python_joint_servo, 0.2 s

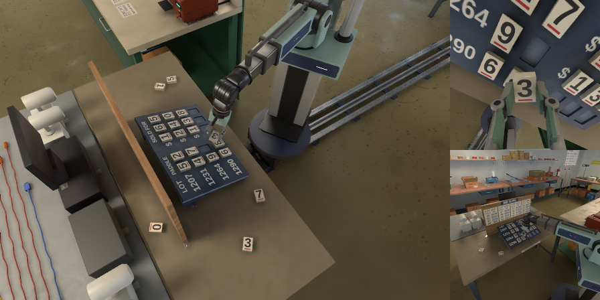R joints 12 90 62 62 -4 -78 -16, 663 -152 101, 19 -12 -97, 5 -99 13, 33. Torso joints 682. Base. Camera 1271 192 1100, -47 -23 -85, -44 90 0
arm.servo_j([0.218, 1.573, 0.062, 0.062, -0.073, -1.360, -0.273])
arm.gripper.move(0.033)
torso.move(0.682)
base.move(0.000, 0.000, 0.000)

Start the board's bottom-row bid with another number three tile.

arm.servo_j([0.303, 1.549, 0.043, 0.043, -0.077, -1.284, 0.010])
arm.gripper.move(0.000)
